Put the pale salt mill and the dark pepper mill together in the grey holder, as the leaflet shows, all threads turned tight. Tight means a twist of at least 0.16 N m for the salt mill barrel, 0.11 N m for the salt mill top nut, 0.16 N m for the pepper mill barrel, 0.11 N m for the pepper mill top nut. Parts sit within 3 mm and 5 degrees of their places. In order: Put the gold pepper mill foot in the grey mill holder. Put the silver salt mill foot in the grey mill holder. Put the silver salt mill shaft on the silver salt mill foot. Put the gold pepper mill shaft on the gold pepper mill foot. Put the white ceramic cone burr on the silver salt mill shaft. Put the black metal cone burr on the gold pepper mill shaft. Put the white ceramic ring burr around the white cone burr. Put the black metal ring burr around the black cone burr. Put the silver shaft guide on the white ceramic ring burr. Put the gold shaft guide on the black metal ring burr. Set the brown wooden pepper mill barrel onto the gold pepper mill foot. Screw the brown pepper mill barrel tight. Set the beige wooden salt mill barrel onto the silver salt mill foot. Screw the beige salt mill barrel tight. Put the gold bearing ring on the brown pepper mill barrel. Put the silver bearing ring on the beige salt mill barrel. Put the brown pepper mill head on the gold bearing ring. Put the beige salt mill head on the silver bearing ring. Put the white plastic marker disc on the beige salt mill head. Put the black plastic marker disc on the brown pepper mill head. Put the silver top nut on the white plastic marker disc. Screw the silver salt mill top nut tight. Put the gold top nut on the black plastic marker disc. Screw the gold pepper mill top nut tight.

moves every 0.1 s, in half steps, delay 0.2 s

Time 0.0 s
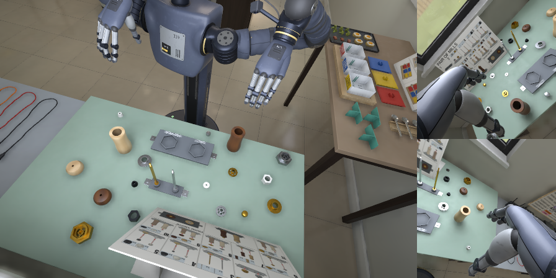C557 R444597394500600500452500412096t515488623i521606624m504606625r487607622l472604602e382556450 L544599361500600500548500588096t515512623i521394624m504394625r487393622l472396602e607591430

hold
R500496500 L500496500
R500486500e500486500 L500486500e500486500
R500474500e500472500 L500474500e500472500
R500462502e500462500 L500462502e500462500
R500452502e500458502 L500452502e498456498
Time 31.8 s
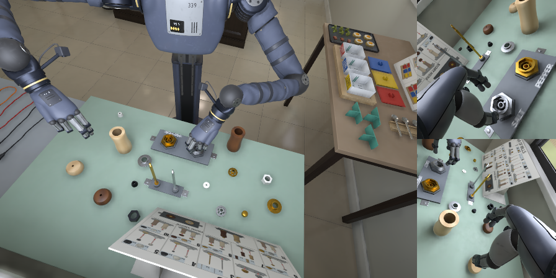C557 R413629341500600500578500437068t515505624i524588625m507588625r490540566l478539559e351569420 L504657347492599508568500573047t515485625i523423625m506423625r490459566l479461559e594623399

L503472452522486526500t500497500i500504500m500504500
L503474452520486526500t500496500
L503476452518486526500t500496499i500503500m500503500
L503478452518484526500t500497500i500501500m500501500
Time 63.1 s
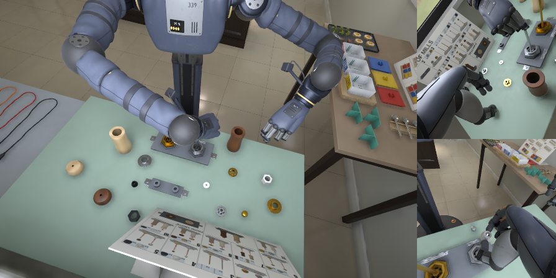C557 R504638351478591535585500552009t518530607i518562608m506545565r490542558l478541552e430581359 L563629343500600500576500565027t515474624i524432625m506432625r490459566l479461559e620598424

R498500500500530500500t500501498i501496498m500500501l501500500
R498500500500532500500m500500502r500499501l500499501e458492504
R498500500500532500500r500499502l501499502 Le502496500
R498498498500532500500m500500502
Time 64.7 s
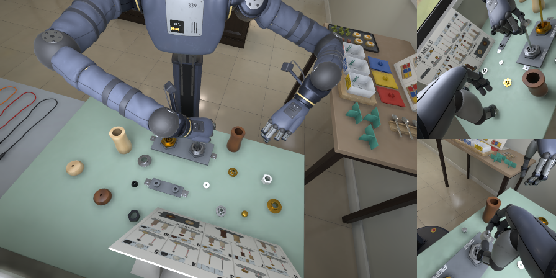C557 R504641351494591541599500514009t517529606i518563608m506545566r490542559l479541553e415581360 L563629343500600500576500565027t515474624i524432625m506432625r490459566l479461559e620598424

R500560500e512532502
R500560500e510536504
R500560500e512534504
R500554502
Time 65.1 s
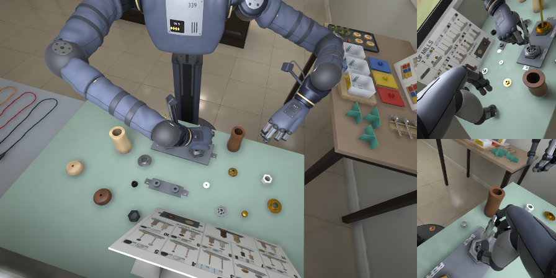C557 R504654351494591541599500514009t517529606i518562608m506545566r490542559l479541553e418587360 L563629343500600500576500565027t515474624i524432625m506432625r490459566l479461559e620598424

R500548500
R500538500
R500526500
R500514500
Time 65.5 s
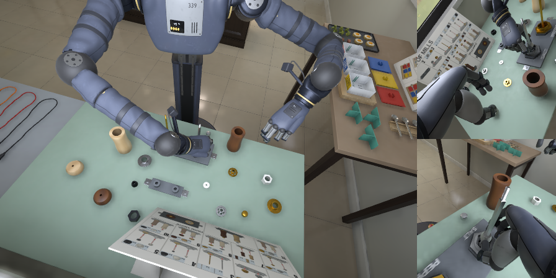C557 R504665351494591541599500514009t517529606i518562608m506545566r490542559l479541553e420595362 L563629343500600500576500565027t515474624i524432625m506432625r490459566l479461559e620598424

hold
hold
hold
hold
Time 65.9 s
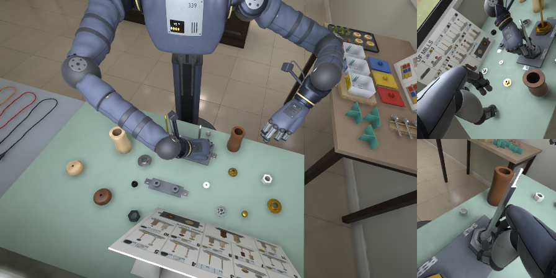C557 R504669351494591541599500514009t517529606i518562608m506545566r490542559l479541553e421597362 L563629343500600500576500565027t515474624i524432625m506432625r490459566l479461559e620598424

R498498500500502500500t500501500i500497499r500500501
Rt500501500i500499500r500500501
Rt500499500i500501500r500500499
R500500500t500497500i500503500r500500499
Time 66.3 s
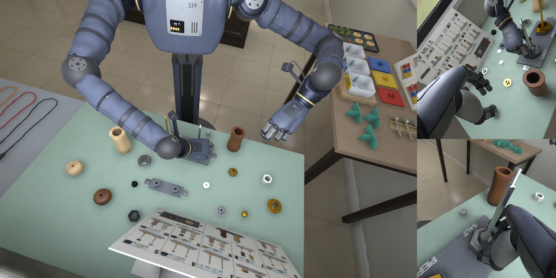C557 R504669351494591541599500514009t517529606i518562608m506545566r490542559l479541553e421597362 L563629343500600500576500565027t515474624i524432625m506432625r490459566l479461559e620598424

Rt500495501i500504500
Rt499492501i499509500m500500502r500500502l500500502
Rt499495500m500499505r500499504l500500503
R500498500500498500500i499505499m500500505r500499505
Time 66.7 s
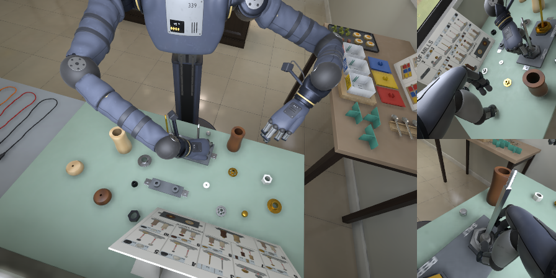C557 R504669351494591541599500513013t517527607i518565608m506545566r490542558l479541553e421597362 L563629343500600500576500565027t515474624i524432625m506432625r490459566l479461559e620598424

R500490494m500499505r500499504l500500503
R502478488m500500504r500499503
R504464478r500500502
R504456474r500500502l500500501
